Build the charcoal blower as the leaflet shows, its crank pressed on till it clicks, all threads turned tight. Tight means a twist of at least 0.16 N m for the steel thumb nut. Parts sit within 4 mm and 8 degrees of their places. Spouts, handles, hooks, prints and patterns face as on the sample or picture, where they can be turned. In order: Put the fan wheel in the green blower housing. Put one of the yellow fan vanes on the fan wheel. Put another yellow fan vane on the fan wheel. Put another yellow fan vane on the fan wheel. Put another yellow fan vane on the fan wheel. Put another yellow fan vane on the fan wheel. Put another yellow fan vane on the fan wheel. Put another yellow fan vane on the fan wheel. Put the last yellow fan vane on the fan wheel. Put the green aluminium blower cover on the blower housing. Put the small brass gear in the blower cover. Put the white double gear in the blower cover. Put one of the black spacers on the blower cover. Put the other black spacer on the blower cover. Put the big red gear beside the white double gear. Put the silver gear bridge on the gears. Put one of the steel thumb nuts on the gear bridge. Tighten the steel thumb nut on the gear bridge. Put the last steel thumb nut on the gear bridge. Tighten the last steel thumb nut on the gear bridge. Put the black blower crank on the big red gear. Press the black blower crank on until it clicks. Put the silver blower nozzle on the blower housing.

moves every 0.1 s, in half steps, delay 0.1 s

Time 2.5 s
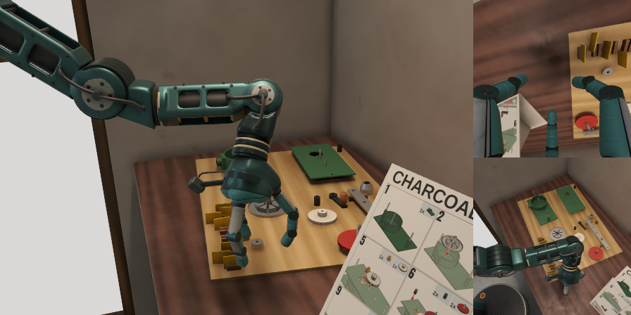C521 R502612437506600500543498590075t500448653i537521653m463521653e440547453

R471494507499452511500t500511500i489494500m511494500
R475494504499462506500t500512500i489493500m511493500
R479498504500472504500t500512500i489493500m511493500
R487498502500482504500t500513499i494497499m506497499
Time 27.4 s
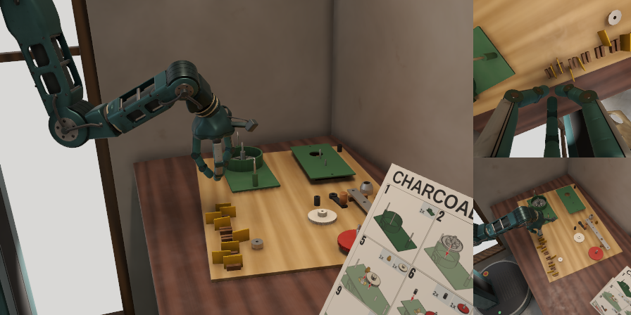C521 R481612509500600501424501435012t500485652i512507653m488507653e406576507

R490502455498516500500
R495502473498510500500
R497502485498506500500
hold
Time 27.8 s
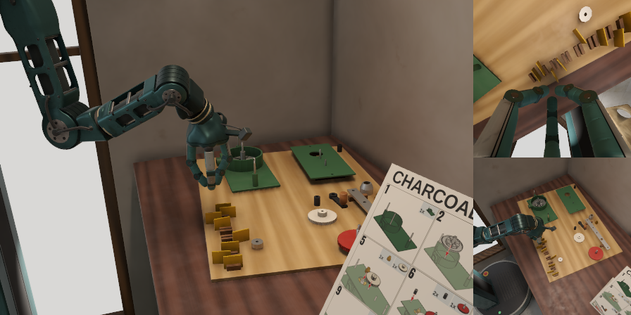C521 R479612502500600500419500442012t500485652i512507653m488507653e404576506

R500500500
hold
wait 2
R500504500
R500518500e502518498
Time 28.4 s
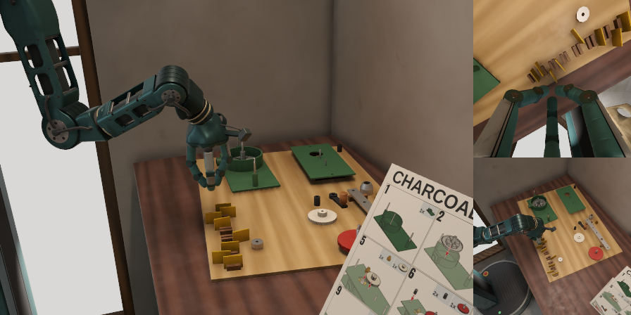C521 R479612502500600500418500442012t500485652i512507653m488507653e404576506

R500534500e502536498
R500546500e502546500
R502550500e500544500
R500548500e500544500
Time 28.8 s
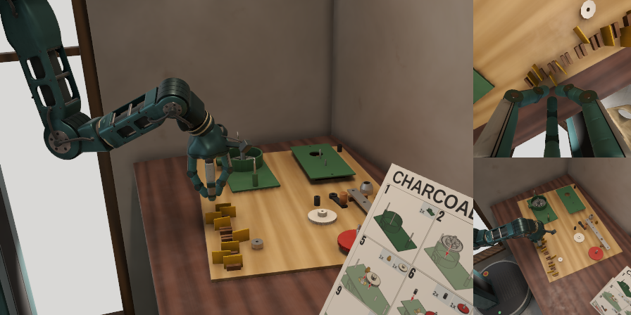C521 R479621502500600500418500442012t500485652i512507653m488507653e404584506

R498534500e504542499
R498516500
hold
hold
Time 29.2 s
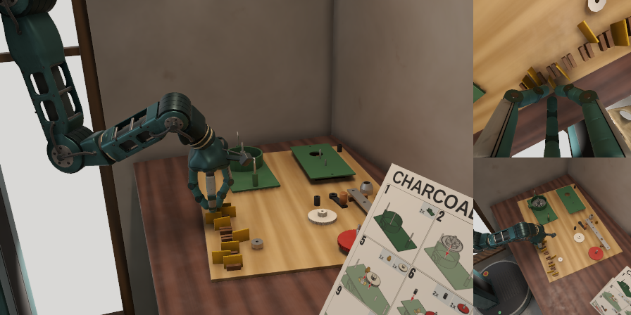C521 R479626502500600500418500442012t500485652i512507653m488507653e404590506

hold
hold
R500504500
R500510500
R500516500500498502500
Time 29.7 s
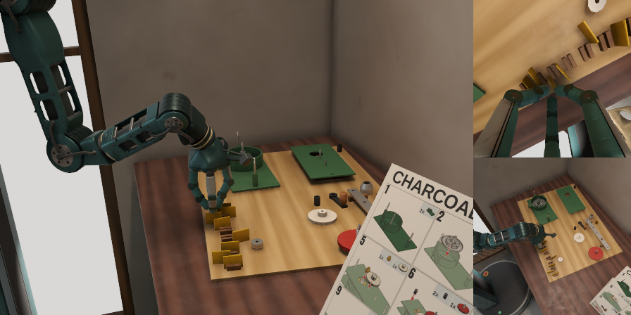C521 R479626502500600500418500442012t500485652i512507653m488507653e404590506

R498520500
R498516500
R498510500
hold
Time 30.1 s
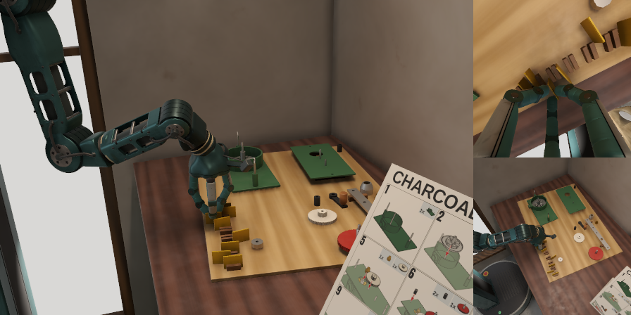C521 R479630501499600500419499441012t500485652i512507653m488507653e403590506

hold
hold
R502502500500502498500t500505500i496497500m505497500
hold
R500502500t500505500i495497500m505497500
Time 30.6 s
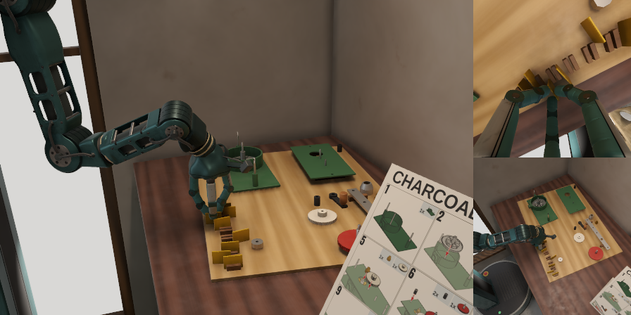C521 R479630502500600500418500442006t500489653i510506653m491505653e403590507

Rt500505500i499500499m501499499
Rt500506500
Rt500503498i494497497m505497497
R500494498t500507495i485491492m513492493
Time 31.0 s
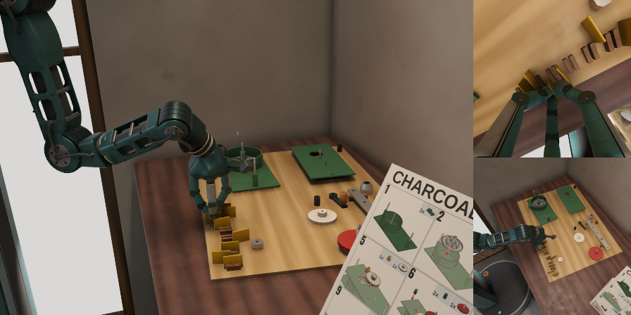C521 R479630501500600500418500442003t500493653i511506653m492505653e403590507

R500486500t500512492i478488487m520489488
R502474502t500515491i477487485m520488486
R501466506500498500500
R505458519500492500500
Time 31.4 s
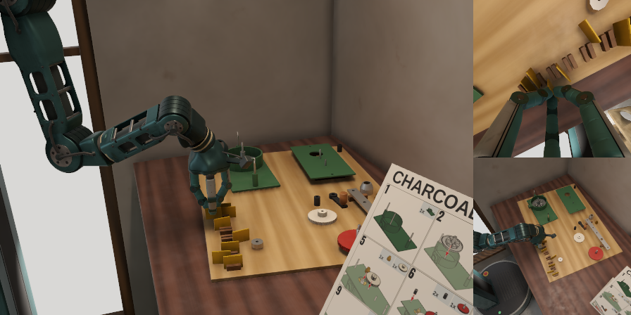C521 R479626502501600500418500442000t500493652i509505653m494503652e404590506

R509456536500486502500
R514458556500480502500
R517462572502474500500
R522468590502468500500
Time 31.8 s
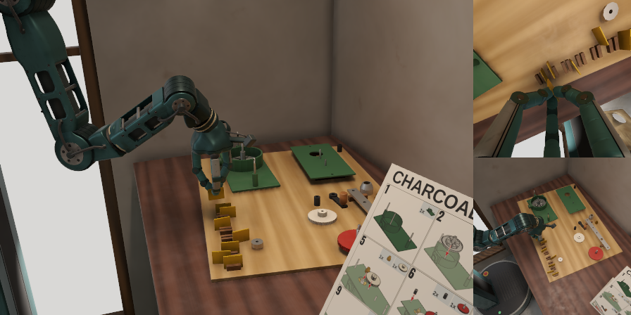C521 R481618510500600500426500433000t500493652i509505653m494503652e409589507

R526474602500464500500
R528478611500462500500
R528480613502462500500
R528480613502464500500
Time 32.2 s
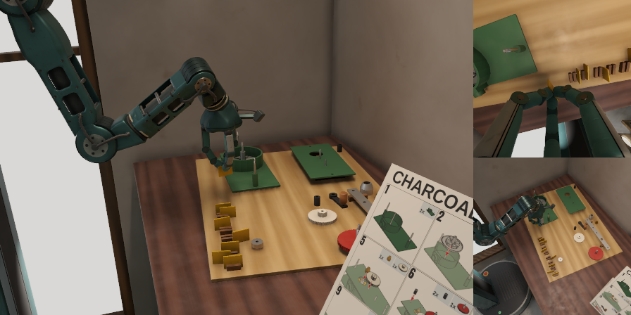C521 R487612532500600499446500416000t500493652i509505653m494503652e418587511

R528480613500466500500
R527480615500468498500
R528480613502470498500
R528480613502472500500
